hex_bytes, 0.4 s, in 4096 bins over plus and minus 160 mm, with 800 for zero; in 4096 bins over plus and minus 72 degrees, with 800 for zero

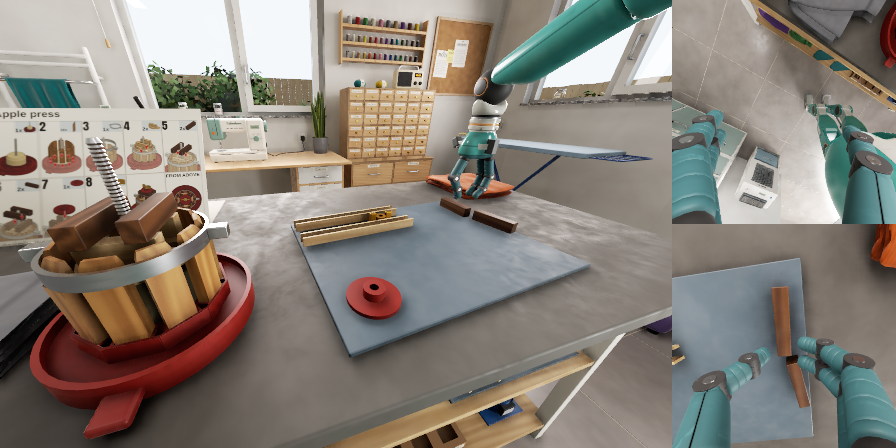R 339 180 562, 0 100 0, 96 0 28, 30, tips 0 -24 146, 12 23 146, -12 23 146. L -402 -110 -232, 0 100 0, 74 0 67, 126, tips 0 75 145, 12 -74 147, -12 -74 147. Base. Head -42 26. Camera 1071, 0 44 90, 100 0 0

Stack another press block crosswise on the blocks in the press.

7FB8059A88008007F9C42800800800800800800800800800800800800800800800000800800800800800800800800800800800800800800
